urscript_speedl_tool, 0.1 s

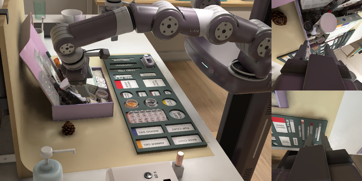R -52 545 1306, 0 100 1, -53 0 85, 30. L -109 550 907, 21 87 45, 0 -46 89, 60. Base. Camera 674, 5 52 85, 100 -9 0

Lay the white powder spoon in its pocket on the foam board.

speedl(in_tool([0.000, 0.000, 0.000, 0.00, 0.00, 0.00]), a=5) # right
rq_move(174) # right
speedl(in_tool([0.024, -0.033, 0.053, 0.08, -0.06, -0.25]), a=5) # left
rq_move(91) # left
set_base([0.000, 0.000, 0.00])
